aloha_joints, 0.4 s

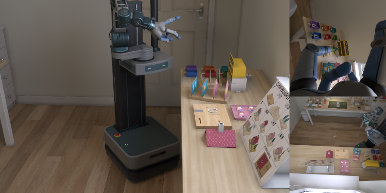R joints 90 -72 5 115 -80 30 32, 382 35 298, 17 84 -51, 94 2 34, 59, tips 0 -39 158, 125 0 136, 0 39 158, 24 0 98. Torso joints 542. Base. Camera 2067 -1106 856, -79 44 -42, 49 87 -2
[1.579, -1.250, 0.081, 2.005, -1.391, 0.529, 0.558, 0.37, 0.000, -0.039, 0.158, 0.125, 0.000, 0.136, 0.000, 0.039, 0.158, 0.024, 0.000, 0.098, 0.542, 0.000, 0.000, 0.000]

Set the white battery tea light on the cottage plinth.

[1.505, -1.425, -0.100, 2.157, -1.065, 0.367, 0.701, 0.37, 0.000, -0.039, 0.158, 0.126, 0.000, 0.136, 0.000, 0.039, 0.158, 0.024, 0.000, 0.098, 0.542, 0.000, 0.000, 0.000]
